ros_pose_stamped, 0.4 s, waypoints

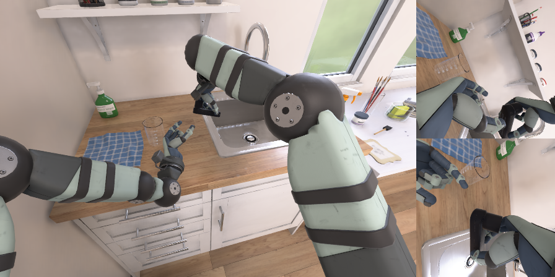R 629 -157 161, -10 -42 -90, 86 42 -29, 24, tips 13 19 104, 20 56 105, 5 55 105, -8 36 47. L 578 -60 152, 54 -73 42, -84 -47 26, 34, tips 13 -7 105, 13 -71 106, 5 -36 62, -8 -34 55. Camera 138 -21 477, 74 -19 -65, -25 -97 0
right_pose: {position: {x: 0.6287, y: -0.1574, z: 0.1606}, orientation: {x: 0.498, y: 0.839, z: -0.210, w: 0.063}}
right_gripper: {position: 0.0240}
right_thumb: {thumb_x: 0.0131, thumb_y: 0.0188, thumb_z: 0.1043}
right_index: {index_x: 0.0199, index_y: 0.0563, index_z: 0.1052}
right_middle: {middle_x: 0.0047, middle_y: 0.0546, middle_z: 0.1046}
right_ring: {ring_x: -0.0084, ring_y: 0.0358, ring_z: 0.0470}
left_pose: {position: {x: 0.5779, y: -0.0603, z: 0.1522}, orientation: {x: 0.513, y: -0.170, z: 0.687, w: 0.485}}
left_gripper: {position: 0.0345}
left_thumb: {thumb_x: 0.0128, thumb_y: -0.0067, thumb_z: 0.1048}
left_index: {index_x: 0.0130, index_y: -0.0711, index_z: 0.1057}
left_middle: {middle_x: 0.0054, middle_y: -0.0365, middle_z: 0.0620}
left_ring: {ring_x: -0.0083, ring_y: -0.0336, ring_z: 0.0555}

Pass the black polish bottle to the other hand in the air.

right_pose: {position: {x: 0.6285, y: -0.1567, z: 0.1610}, orientation: {x: 0.497, y: 0.839, z: -0.211, w: 0.064}}
right_gripper: {position: 0.0087}
right_thumb: {thumb_x: 0.0142, thumb_y: 0.0313, thumb_z: 0.1013}
right_index: {index_x: 0.0187, index_y: 0.0483, index_z: 0.1031}
right_middle: {middle_x: 0.0047, middle_y: 0.0496, middle_z: 0.1027}
right_ring: {ring_x: -0.0084, ring_y: 0.0359, ring_z: 0.0470}
left_pose: {position: {x: 0.5880, y: -0.0735, z: 0.1604}, orientation: {x: 0.513, y: -0.170, z: 0.687, w: 0.486}}
left_gripper: {position: 0.0342}
left_thumb: {thumb_x: 0.0129, thumb_y: -0.0065, thumb_z: 0.1047}
left_index: {index_x: 0.0130, index_y: -0.0713, index_z: 0.1057}
left_middle: {middle_x: 0.0054, middle_y: -0.0364, middle_z: 0.0628}
left_ring: {ring_x: -0.0083, ring_y: -0.0335, ring_z: 0.0558}
